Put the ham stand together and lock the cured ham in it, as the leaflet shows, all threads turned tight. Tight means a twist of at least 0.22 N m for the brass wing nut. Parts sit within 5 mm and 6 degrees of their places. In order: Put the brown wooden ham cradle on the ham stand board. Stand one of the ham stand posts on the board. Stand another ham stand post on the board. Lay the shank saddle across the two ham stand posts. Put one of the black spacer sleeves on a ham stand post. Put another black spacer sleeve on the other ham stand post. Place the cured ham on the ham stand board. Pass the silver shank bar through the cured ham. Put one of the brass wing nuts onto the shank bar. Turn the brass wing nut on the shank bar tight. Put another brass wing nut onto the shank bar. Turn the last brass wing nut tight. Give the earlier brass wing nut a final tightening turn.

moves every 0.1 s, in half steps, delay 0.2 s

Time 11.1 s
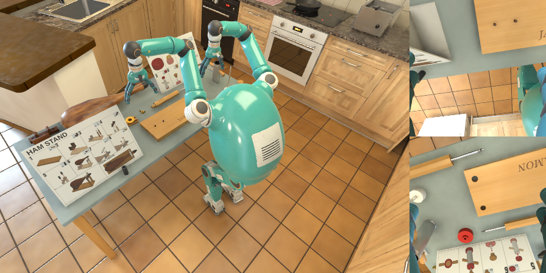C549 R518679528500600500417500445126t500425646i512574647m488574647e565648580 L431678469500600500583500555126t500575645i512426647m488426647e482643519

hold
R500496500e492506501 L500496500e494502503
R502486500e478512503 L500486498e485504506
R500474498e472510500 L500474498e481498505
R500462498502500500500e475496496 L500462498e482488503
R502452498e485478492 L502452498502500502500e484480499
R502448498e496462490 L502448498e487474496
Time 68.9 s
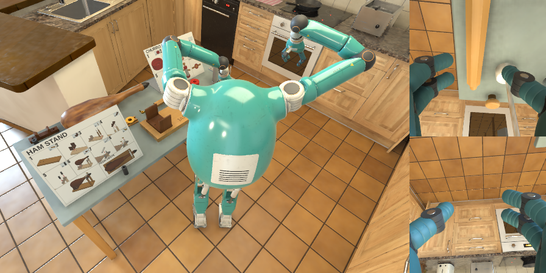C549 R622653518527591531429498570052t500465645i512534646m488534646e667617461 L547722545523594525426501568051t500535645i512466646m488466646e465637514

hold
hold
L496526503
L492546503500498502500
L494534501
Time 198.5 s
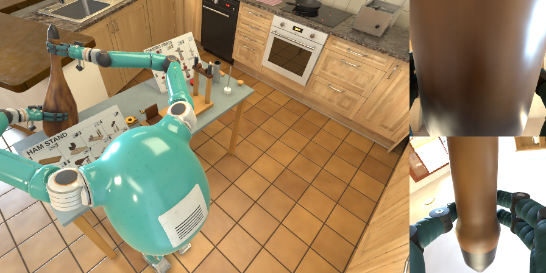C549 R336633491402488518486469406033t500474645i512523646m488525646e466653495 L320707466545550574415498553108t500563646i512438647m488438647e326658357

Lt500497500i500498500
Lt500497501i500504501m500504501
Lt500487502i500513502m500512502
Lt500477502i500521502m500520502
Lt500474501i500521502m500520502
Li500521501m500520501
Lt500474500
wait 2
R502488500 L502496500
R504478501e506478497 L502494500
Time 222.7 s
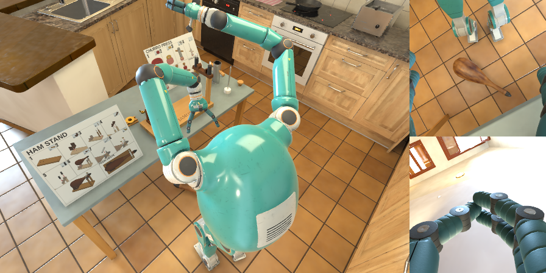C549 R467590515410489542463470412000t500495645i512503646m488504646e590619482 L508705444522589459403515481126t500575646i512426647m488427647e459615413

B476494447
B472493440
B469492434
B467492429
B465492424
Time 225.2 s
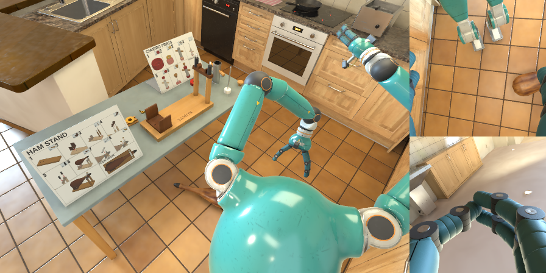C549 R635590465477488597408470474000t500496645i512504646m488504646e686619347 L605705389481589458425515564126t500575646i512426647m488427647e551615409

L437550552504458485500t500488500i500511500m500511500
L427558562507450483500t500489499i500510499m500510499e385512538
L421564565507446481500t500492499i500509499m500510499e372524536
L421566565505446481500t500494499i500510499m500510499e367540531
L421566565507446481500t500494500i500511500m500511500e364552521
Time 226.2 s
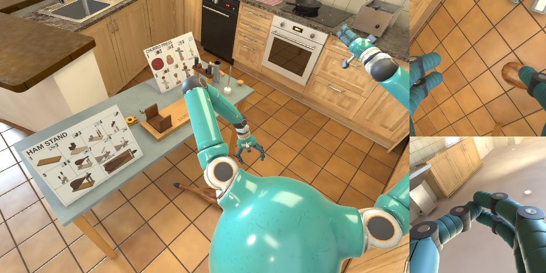C549 R635590465477488597408470474000t500496645i512504646m488504646e686619347 L570734419542588477409541490081t500552645i512454647m488453646e496629419

L428560560505450483500t500494501i500509500m500509500
L432558555506452485500t500497500i500501500m500502500
L443548547506460487500t500495500
L455538535506470489500t500495500i500501500m500502500
L464530530505474491500t500499500i500498500m500498500
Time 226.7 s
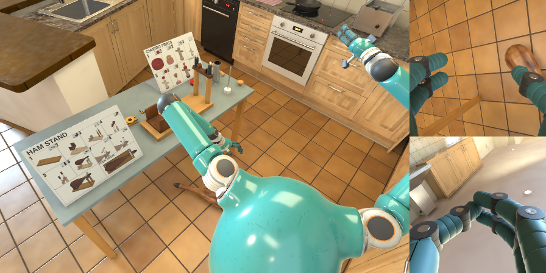C549 R635590465477488597408470474000t500496645i512504646m488504646e686619347 L551751435560580506431556453069t500546646i512460647m488459647e473645413

L466528528503476491500
L466528528503476491500
L466528526503476493500
Rt500502500i500498500 L468528525505478493500
L470528527505478491500
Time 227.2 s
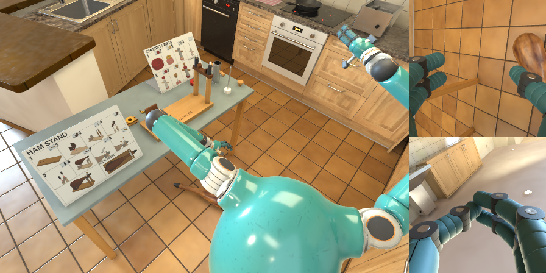C549 R635590465477488597408470474000t500496645i512504646m488504646e686619347 L541759444563574524450563440069t500544646i512457647m488457647e461659405

Ri500498499 L468530525503476491500
Rt500501499i500498499 L468530527503474491500
Rt500500499i500499500 L465534532504472489500
Ri500499500 L466530530505476491500
Rt500501499i500498499m500498499 L480516515501486496500
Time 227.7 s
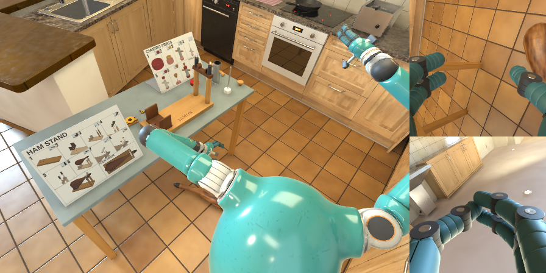C549 R635590465477488597408470474000t500496645i512504647m488505646e686619347 L531768453561567542472568432069t500544646i512457647m488457646e453676394

Rt500502500
Ri500498499 L500500500
hold
Rm500499500
hold
Rt500501499i500499499
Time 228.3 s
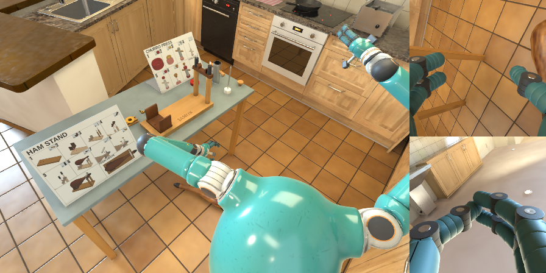C549 R635590465477488597408470474000t500495645i512504646m488504646e686619347 L528770455560565546478569431069t500544646i512457647m488457646e452680392

hold
Rt500500499
Rt500501499
Rt500502499i500498499m500498499
hold
R500506502 L500504498
R501514504t500502500e505516507 L500512498e498514498
R501522504498500500500e508530513 L500520498e498520498
R503526504e510540515 L500526498e498524500
R502526502e510544513 L500528500500500500500e498528502
R501538504m500499500e510552515 L500536498498500500500e496536503
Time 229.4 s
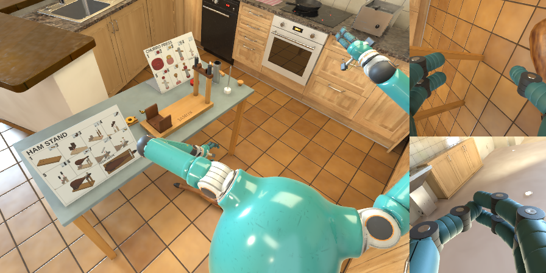C549 R635594466477489597408470475000t500496645i512504646m488504646e687625349 L528774454560565546478569431069t500544646i512457647m488457646e451684392

R498538500500500500500e510558515 L502536500e496540501
R498540498e512560514 L502542500e498544500
R500548498t500501499i500499500e512560514 L502548500e500550500
R500546500e510556513 L500544502e500548498
R500540500e508552511 L500540500e498542498
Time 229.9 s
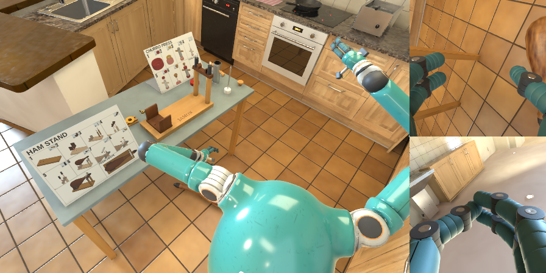C549 R636604467477490597408469475000t500496645i512504646m488505647e690638353 L528783454560566546477568431069t500544646i512457647m488457646e451693392

R500532498e506548509 L502534500e498538500
R500538498t500502500i500498499e506550509 L500538500e498540500
R500540498e506552509 L500542502e498542500
R500544500e506554511 L502544502e500546500
R498538500t500501499m500499499e506550509 L502540500e500542500
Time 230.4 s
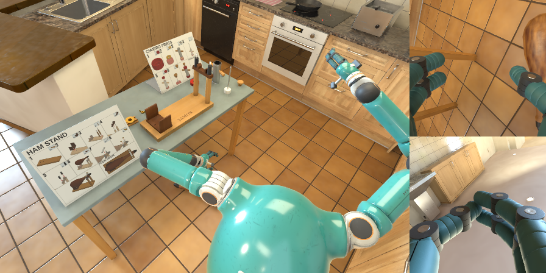C549 R636615466477490597408469475000t500496645i512504647m488504647e692652356 L528795454560566546478568431069t500544646i512457647m488457646e451705392

R500540500t500501500i500499500e506548509 L500540500e500542498
R500534500e503544508 L500536500e498536498
R500538500t500501499i500498499e504546510 L500538502e500540500
R500538500t500501499i500498499m500499500e506546509 L500538500e500540500
R500540500e506544509 L500538500e500540500
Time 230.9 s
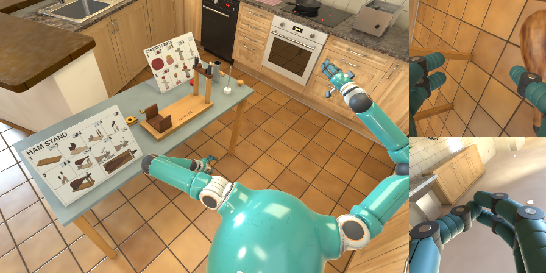C549 R636626466477489597408469475000t500496645i512504647m488505646e693666359 L528806454560566546478568431069t500544646i512457647m488457646e451716392

R498538500t500502499i500498499m500498499e506544509 L502538500e500540500
R500536502m500498499e504544510 L500536500e500538500
R500536502e504544510 L500536500e498536500
R500542500e506550509 L500542500e500542502
R500544500e506552511 L500542502e500544502
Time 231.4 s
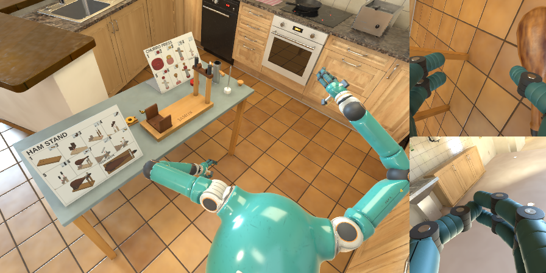C549 R636637466477489597408469475000t500496645i512504647m488504646e694678361 L528817454560566546478568431069t500544646i512457647m488457646e450727392

R500546502e506554513 L500544502e500546500
R500542500e506550511 L502542500e500544500
R498540500e504548512 L500540500e500542500
R500538500e504548514 L500540500e498540500
R500542502e504550514 L502542500e500544502
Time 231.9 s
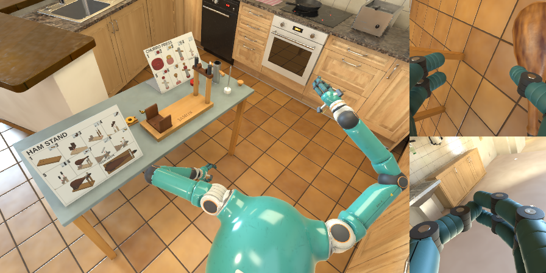C549 R636650466477489597408469475000t500496645i512504646m488504646e696695365 L528829455559566546478569431069t500544646i512457647m488457646e450741392

R500542502e504552514 L502542500e498542502
R500546500e506556515 L500546500e500546500
R500540500e504550515 L500540500e500542500
R500534500e504544514 L500536500e498538500
R500540500e504550515 L500540500e498542500
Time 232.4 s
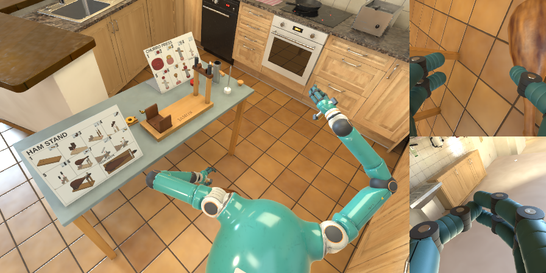C549 R636660467477489597408469475000t500496645i512504646m488504646e697706368 L528840455559566546478568431069t500544646i512457647m488457646e450750393

R500542500e505554517 L502542502e498544500
R498542500e503554520 L502542502e498544500
R498540498e503554520 L502542500e498544500
R500542498e505554517 L500542500e498546498
R500544498e505556517 L500544502502502500500e500548498
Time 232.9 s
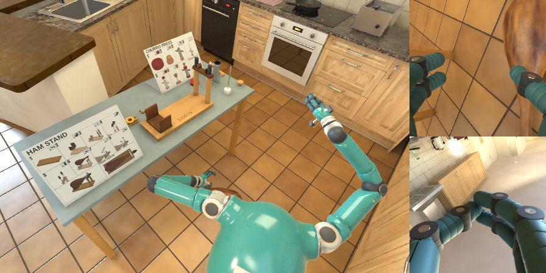C549 R636671467477489597408469475000t500496645i512504646m488504646e698720373 L528851455559566546478568431069t500544646i512457647m488457646e450762393

R500538498e503550518 L502540502e500542498
R498532500e502542516 L500532500e500534498
R498528500502500498500e502536512 L500526500e498528498
R500530498e502542514 L500532500e498534498
R500530498500500500500e501544516 L500532500e498534498
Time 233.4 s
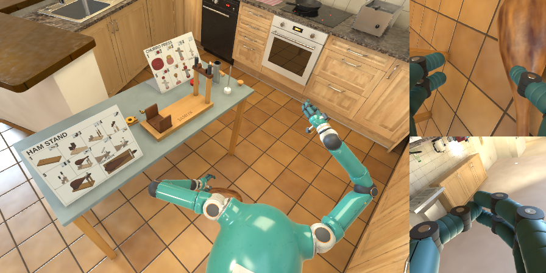C549 R635682466477489597408469474000t500496645i512504646m488504646e699736378 L528862455560566546477569431069t500544646i512457647m488457646e450774393

R497526496e499538516 L500526500500500498500e500530498
R498520498e500530512 L500520500e500524498
R500516498e500522510 L500516500e500518498
R500510500e499518508 L500510500e500510498
R500504498 Le499506496
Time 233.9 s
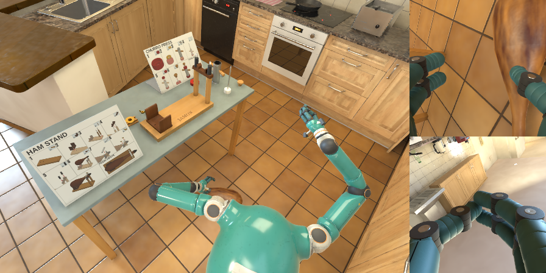C549 R635689465477489597408470474000t500496645i512504646m488504646e699744381 L528869455560565546478569431069t500544646i512457647m488457646e449781392

L500504500
R500502500
hold
L500500500
hold
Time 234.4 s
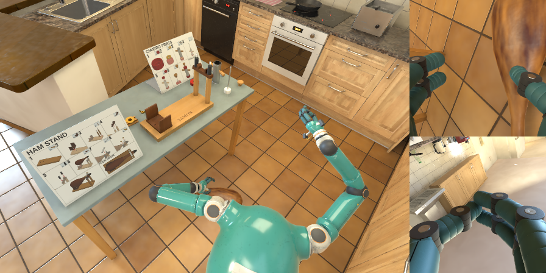C549 R635690465477489597408470474000t500496645i512504646m488504646e699746382 L528870455560565546478569431069t500544646i512457647m488457646e449783392

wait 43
L488520504501494506500
L475542510502488512500
L466562513502484516500
L458574517501482520500
L456578519501480520500
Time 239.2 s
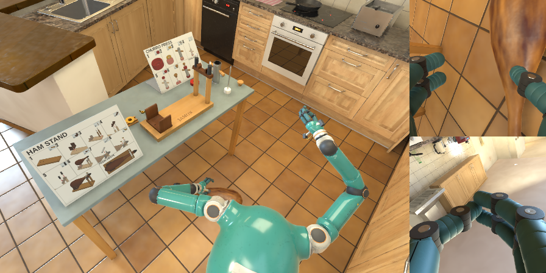C549 R635690465477489597408470474000t500496645i512504646m488504646e699746382 L525875456555567549478569431069t500544646i512457647m488457646e450786390

L454580519501480520500
L454580517501480522500
L456578517501480522500
L454580517501480522500
L456578517501480522500
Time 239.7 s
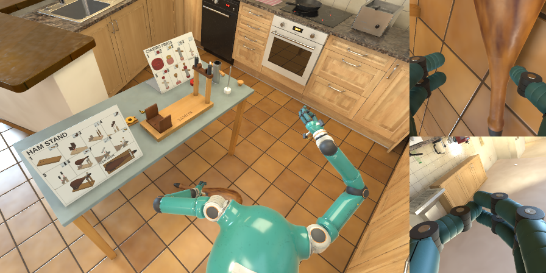C549 R635690465477489597408470474000t500496645i512504646m488504646e699746382 L512899461529576558478565427069t500544646i512457647m488457646e456808384

L464566514503482518500e537558490
L471550511502486514500e530542495
L483528507e520524497
hold
hold
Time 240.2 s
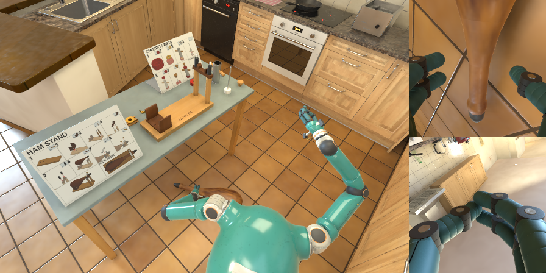C549 R635690465477489597408470474000t500496645i512504646m488504646e699746382 L502916465509578562480562424069t500544646i512457647m488457646e464821382

hold
hold
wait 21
L502516514500498500500
L504534528
L508548539
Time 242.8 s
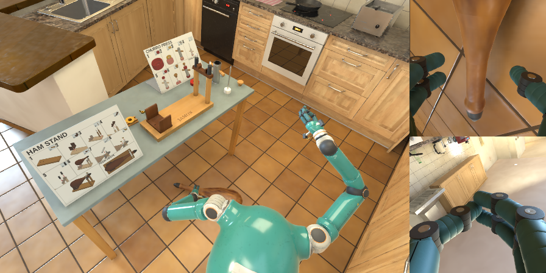C549 R635690465477489597408470474000t500496645i512504646m488504646e699746382 L502917465507578562480562424069t500544646i512457647m488457646e466823382

L507556543498498502500
L506550540
L505538532
L501528522
L500518514
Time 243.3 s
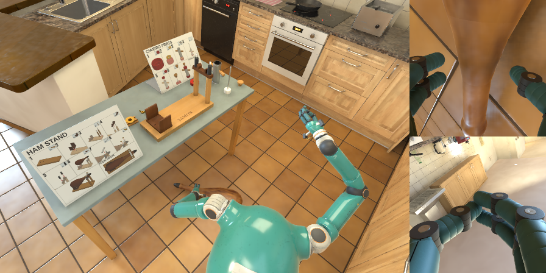C549 R635690465477489597408470474000t500496645i512504646m488504646e699746382 L503929475506579561480561424069t500544646i512457647m488457646e476830390

hold
L500502502
hold
hold
hold
hold
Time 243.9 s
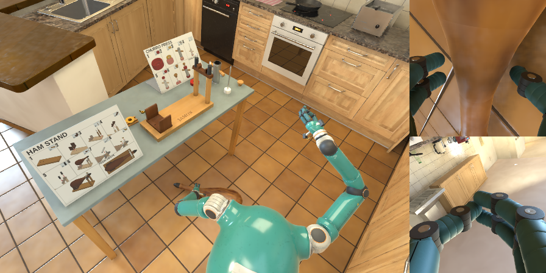C549 R635690465477489597408470474000t500496645i512504646m488504646e699746382 L504933478506579561480561423068t500543646i512458647m488458647e481833394

hold
Lt500498500i500502500m500502500
Lt500495500i500505500m500505500
hold
Lt500495500i500505500m500505500
Lt500495500i500505500m500505500
Lt500495500i500505500m500505500
Lt500495500i500505500m500505500
Lt500495500i500505500m500505500
Lt500495500i500505500m500505500
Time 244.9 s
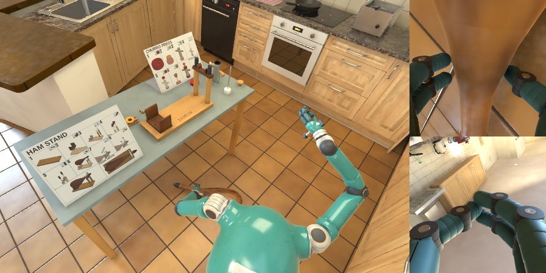C549 R635690465477489597408470474000t500496645i512504646m488504646e699746382 L504933478506579561480561423055t500536646i512465647m488464647e481833394

Lt500495500i500505500m500505500
Lt500495500i500501500m500505500
Lt500500499m500505500
Lm500505500
Lt500493498i500506499m500504499
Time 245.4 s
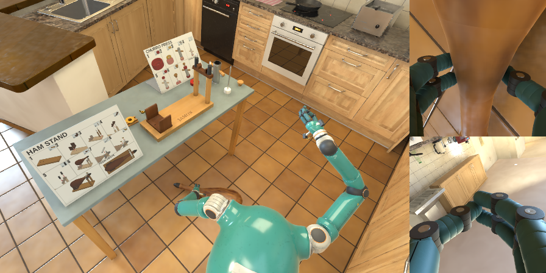C549 R635690465477489597408470474000t500496645i512504646m488504646e699746382 L504933478506579561480561423044t500531646i512468647m488472647e481833394

Lt500483496i500512497m500510497
Lt500475492i500518495m500516495
Lt500475492i500519495m500518495
Li500520495
Lm500518495
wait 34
L504486497501500504500
Rt500496501i500504501m500504501 L508470497504500510500
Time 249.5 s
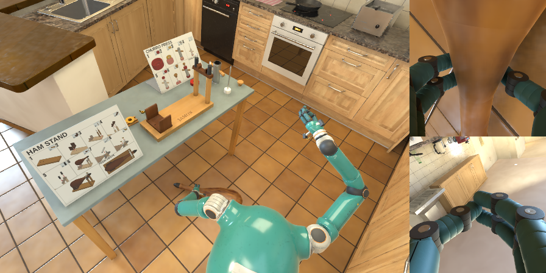C549 R635690465477489597408470474000t500496645i512504646m488504646e699746382 L504934479506579562480561424039t500528645i512470646m488474646e481833394

Rt500482502i500515501m500515501 L514454498504502515500
Rt500464501i500535500m500529501 L520442499505502519500
Rt500469500i500531500m500533500 L525426494507502521500e476488492
Rt500476499m500525500 L529418493508502523500e479486495
Ri500513499m500515499 L535420492508502523500e488492500
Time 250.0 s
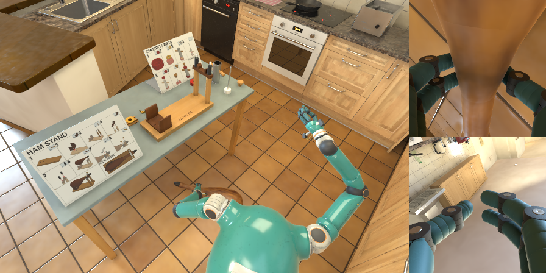C549 R635690465477489597408470474033t500473647i512524648m488522648e699746382 L505925477496577564473560425040t500530646i512471647m488475646e477831390

L540420494508502523500
L541422493508502523500t500474491i500517495m500515495
L543424493508504523500
L545428493506504523500
R504502499 L549426492508502523500
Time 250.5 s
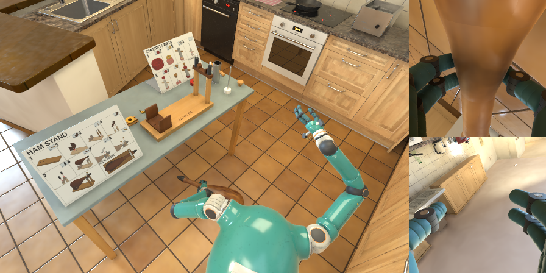C549 R635690465477489597408470474069t500456646i512542647m488542647e699746382 L513906475479570568460557428040t500530646i512471647m488475646e476831390

R524518496500496500500 L553428490508502523500
R546536495500494500500 L555432487505502521500
R568552493498492502500 L557434487505502521500e536516523
R580564492498488502500 L561436486508502523500e543518526
R588568490498488502500 L563440486508502523500e548520525
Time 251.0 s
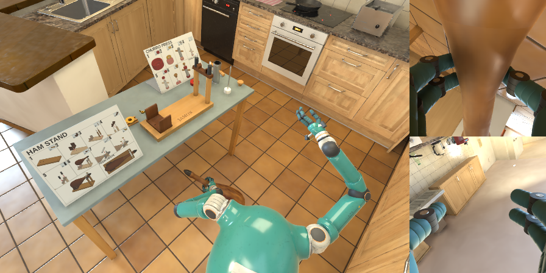C549 R640694465475489596409470472069t500456646i512543647m488543647e703750378 L522890473466562571449552431040t500530646i512471647m488475646e481834392

R588568492496488503500 L563444486505502521500e553522526
R586570493496488501500 L565448490503504522500e557520529
R586570493498488500500 L566450498503504522500e562516533
R586568493498488502500e518526436 L568454506501506522500e565516530
R586568495496488503500e511554464 L571456511499508520500e571520515
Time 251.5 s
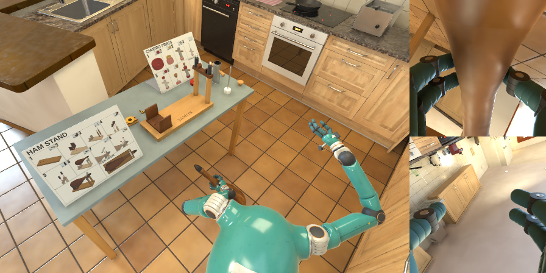C549 R665715463463491593413467463070t500456646i512543647m488543647e717760351 L538874471455549575437542434040t500530646i512471647m488475646e495839401

R580576495496488501500 L575458513499508520500e577524502
R574582496498486500500 L575462511499510520500e580524495
R564588496498486502500 L574466509499512520500e575522490
R552596498498486502500 L576468508501514518500e573518487
R539602502498486500500 L578472506503516518500e571514485
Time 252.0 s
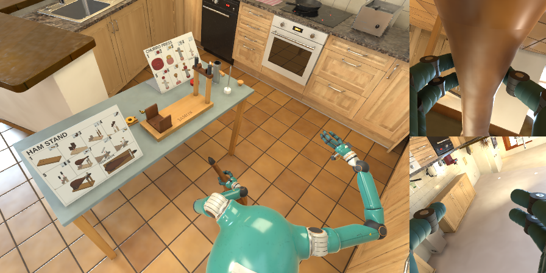C549 R685733462454493589418465455070t500456646i512543647m488543647e719775346 L552864474451540577428530438039t500530646i512471647m488475646e510844402

R525606504496488501500 L576476506503516520500e566512482
R507610507496488503500 L578478506503518520500e563506486
R493610507498488502500 L578480504501520518500
R479608509498488500500 L579484502501522518500
R469604511496490501500 L577488502501522518500
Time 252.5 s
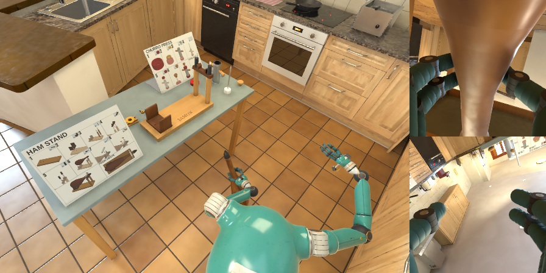C549 R694761463444494582425462446070t500456646i512543647m488543647e714796348 L571857478454530584416517448039t500529646i512471647m488475646e528847399

R461602510496490501500e472550504 L577490502501522516500
R459604510498490500500e472546504 L577494502501522516500
R457602511498492500500 L577496502499522518500m500517494
R455602511496492501500 L577498502499520518500
R457600511496490503500 L575502502499520516500
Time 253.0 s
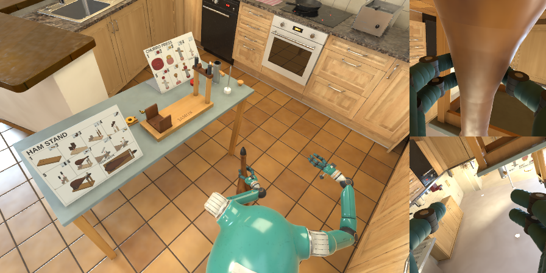C549 R686791465436495576431460439070t500456646i512543647m488543647e706812350 L591852480467522592406503465039t500529645i512471647m488474646e539844404

R457598513498490502500e462538518 L575504500497520517500
R457602513498492500500e463534520 L575506498497520519500
R459598510498492500500e461530522 L575510498497520519500
R463582508498492500500e467522521 L573512499495516519500
R473562508498494500500 L573514499495514519500
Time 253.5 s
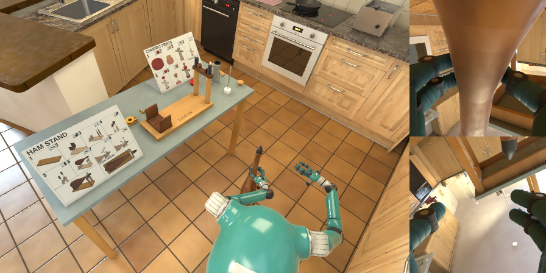C549 R673819468430495571437458435070t500456646i512543647m488543647e695824354 L612852482480519596403486482039t500528645i512470647m488473646e550840407

R485536504 L566516498497512517500t500478492i500521494m500520493
L554514496498510514500
L542512495498508512500
L532510497497504509500
L518506497499502504500
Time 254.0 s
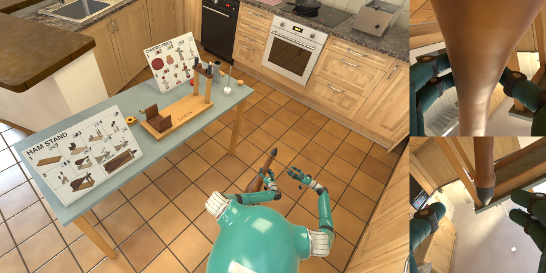C549 R667833469426496568440457432070t500456646i512543647m488543647e689828358 L630855483488518598405469494038t500526644i512468647m488472647e565834408

hold
Lt500480494i500522494m500522493
R500500500
R498500502t500504500i500496500m500496500
R486502514t500505500i500495500m500495500
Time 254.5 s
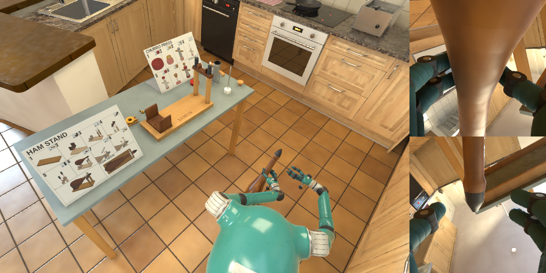C549 R667833469426496568440457433070t500456646i512543647m488543647e689828358 L635856483489519598406465496038t500526645i512468647m488472647e570831408

R470504529i500495500m500495500
R455504546i500498500m500498500
R448506555498500500500t500510498i500492499m500492499
R442506558t500504499i500497499m500497499
R442502556t500499500i500499500m500499500
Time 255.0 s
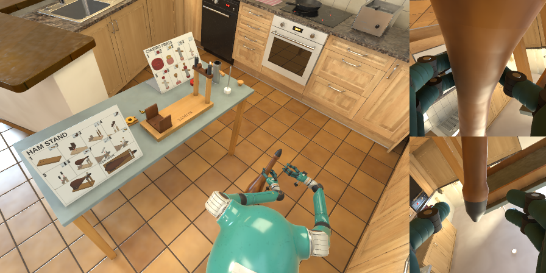C549 R659833476426496567441457432060t500461646i512538647m488538647e685828363 L635856483489519598406465496038t500526645i512468647m488472647e569831408

R451500548t500496501i500503501m500503501
R463498536e481488531
R473498524e489490520
R484498517 L497500496
R491500509
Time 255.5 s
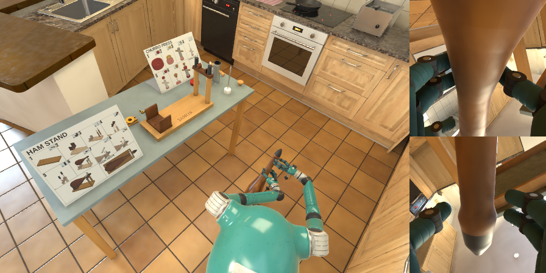C549 R645834489426496567441456432058t500462646i512537647m488537647e676825377 L635856483489519598406465496038t500526645i512468647m488472647e569831408

hold
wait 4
R502500500
hold
hold
hold
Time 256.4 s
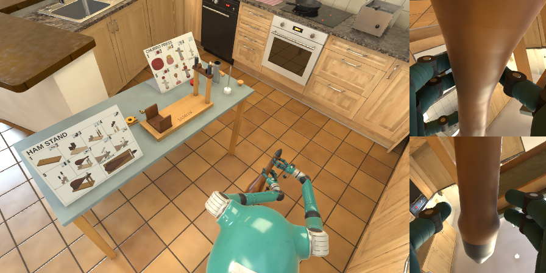C549 R644834491426496567441456433058t500462646i512537647m488537647e675824378 L635856482489519598406465496038t500526645i512468647m488472647e569831408

R498498500t500505500i500495500m500495500
hold
R498498500t500505500i500494500m500494500
Rt500505500i500494500m500494500
Rt500505500i500494500m500494500
Rt500506500i500494500m500494500
Rt500506500i500494500m500499500
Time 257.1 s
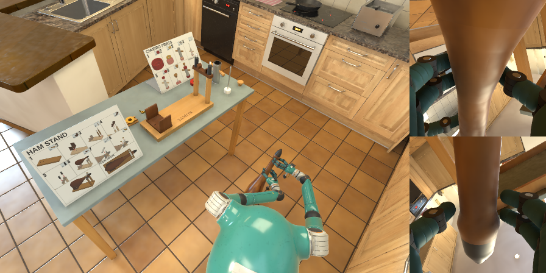C549 R644834491426496567441456433046t500468646i512531647m488531647e675824378 L635856482489519598406465496038t500526645i512468647m488472647e569831408

Rt500506499i500494499m500500499
Ri500496499m500494499
Rt500513496i500489497m500486497
Rt500522492i500482494m500480494
Rt500524490i500480493m500479493
Rt500524490
Rt500524491
Rm500479494
hold
hold
L500496498500500500500
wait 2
